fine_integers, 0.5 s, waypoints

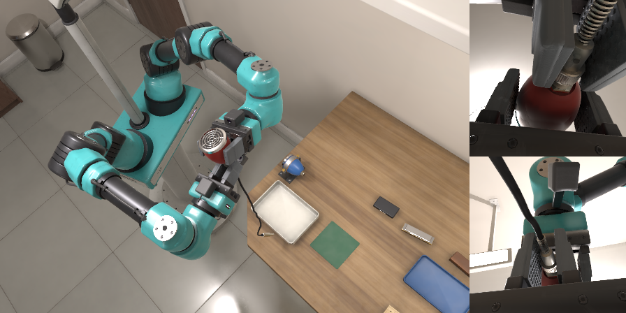R 648 -269 594, 11 98 15, -96 15 -23, 18. L 630 -276 662, -15 -93 34, 97 -8 21, 60. Camera 952 -580 1396, -33 36 -87, 89 42 -16
64839,-26937,59439,-11198,9952,10006,1813,62964,-27617,66198,11135,7425,-12967,6034

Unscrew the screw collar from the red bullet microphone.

65020,-27090,59493,-5345,11571,4517,0,62905,-27737,66197,11131,7435,-12928,5033
